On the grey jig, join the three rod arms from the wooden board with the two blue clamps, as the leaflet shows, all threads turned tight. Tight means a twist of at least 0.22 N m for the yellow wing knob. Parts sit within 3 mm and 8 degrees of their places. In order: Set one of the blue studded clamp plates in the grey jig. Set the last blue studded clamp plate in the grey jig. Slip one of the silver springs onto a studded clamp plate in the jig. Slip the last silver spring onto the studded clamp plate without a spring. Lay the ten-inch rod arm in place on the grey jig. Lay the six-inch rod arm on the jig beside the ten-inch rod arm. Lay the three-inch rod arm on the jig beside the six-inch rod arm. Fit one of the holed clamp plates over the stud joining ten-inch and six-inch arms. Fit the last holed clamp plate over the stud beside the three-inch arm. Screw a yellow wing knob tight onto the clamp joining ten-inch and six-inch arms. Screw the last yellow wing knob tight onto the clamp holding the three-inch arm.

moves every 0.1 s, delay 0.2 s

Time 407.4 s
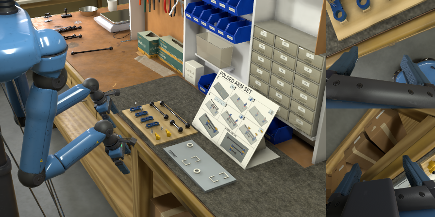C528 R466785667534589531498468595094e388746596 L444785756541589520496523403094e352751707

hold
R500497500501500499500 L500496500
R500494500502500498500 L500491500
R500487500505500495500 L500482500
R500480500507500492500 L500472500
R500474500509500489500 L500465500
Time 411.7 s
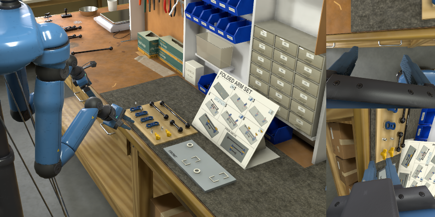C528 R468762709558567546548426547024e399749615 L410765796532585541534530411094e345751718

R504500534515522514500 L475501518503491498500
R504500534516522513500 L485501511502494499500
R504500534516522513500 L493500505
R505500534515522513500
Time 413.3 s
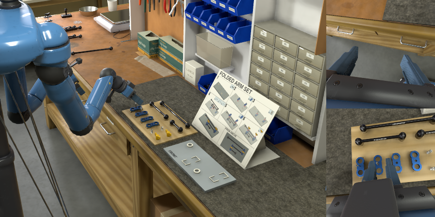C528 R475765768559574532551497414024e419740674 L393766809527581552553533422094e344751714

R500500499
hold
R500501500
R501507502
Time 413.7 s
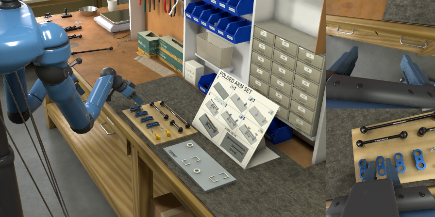C528 R475765769559574532548500412024e420740675 L393766809527581552553533422094e344751714

R503514504
R505522506500499500500
R507526507
R506520505
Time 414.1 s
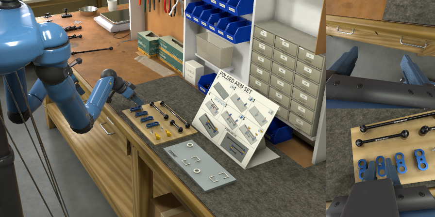C528 R476770770559574532548499412024e420739676 L393766809527581552553533422094e344751714

R504511503
R502505501
hold
hold
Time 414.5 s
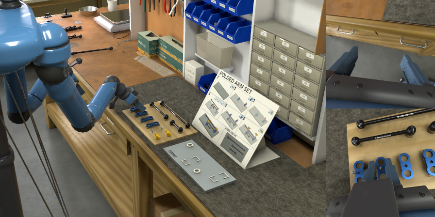C528 R478777772558574532549499413024e421739677 L393766809527581552553533422094e344751714

R500500500500500501476
R500500500
hold
hold
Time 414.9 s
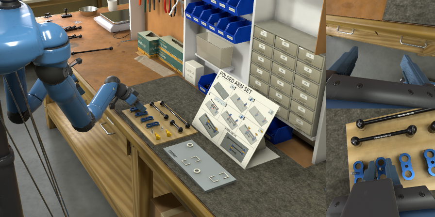C528 R478778772558575532549500413024e421738677 L393766809527581552553533422094e344751714

hold
hold
hold
hold
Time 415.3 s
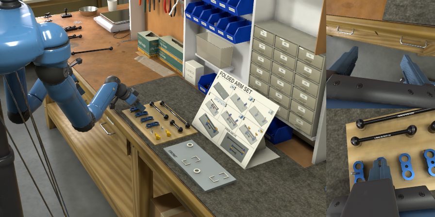C528 R478778772558575532549500413005e421738677 L393766809527581552553533422094e344751714

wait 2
R500493500
R500487499
R502486497
R505489493
R511491483
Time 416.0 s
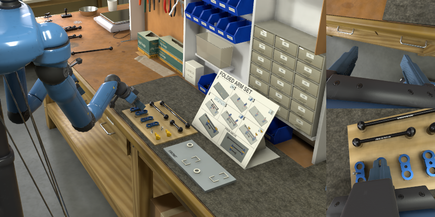C528 R478774772558575532549500413005e421738677 L393766809527581552553533422094e344751714

R519494471
R526496462
R529497457
R530498455
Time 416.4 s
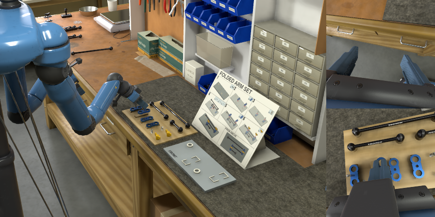C528 R483771765558575532549500413005e422741672 L393766809527581552553533422094e344751714

R530499455500500499500
R529500455
R529500455
R530500456
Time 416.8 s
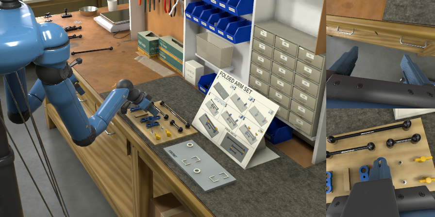C528 R498770743558575533549500413005e423747656 L393766809527581552553533422094e344751714

R530500455
R530500455
R530499455
R530499455
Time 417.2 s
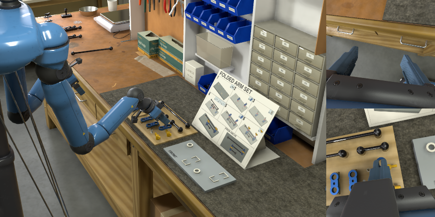C528 R511770723558575533549500413005e423749647 L393766809527581552553533422094e344751714

R529499455
R529500455
R530500455
R530500455
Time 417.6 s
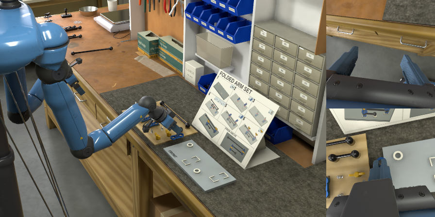C528 R523770705558575533549500413005e425749643 L393766809527581552553533422094e344751714

R530500455
R530499456
R529500456
R529500456
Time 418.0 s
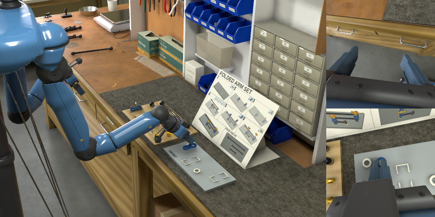C528 R536770685558574533549500413005e429748640 L393766809527581552553533422094e344751714

R528500457
R527500459
R526502461
R523504464
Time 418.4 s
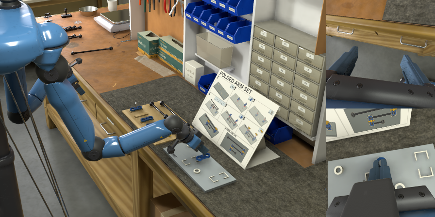C528 R550771664558575533549500413005e440745635 L393766809527581552553533422094e344751714

R520505468
R515506477
R508507487
R502505495
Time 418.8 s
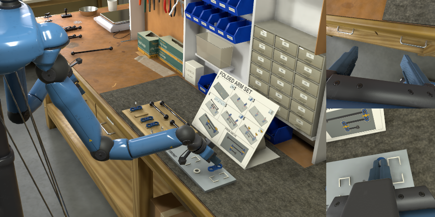C528 R560773649558575533549500413005e448742631 L393766809527581552553533422094e344751714

hold
hold
hold
R501500497
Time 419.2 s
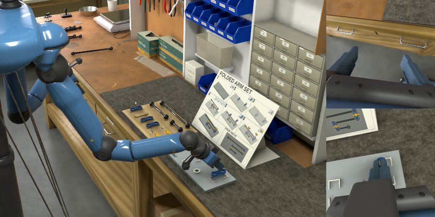C528 R562775646558575532549500413005e448742630 L393766809527581552553533422094e344751714

R501500494
R501500493
R500500494
R500499496
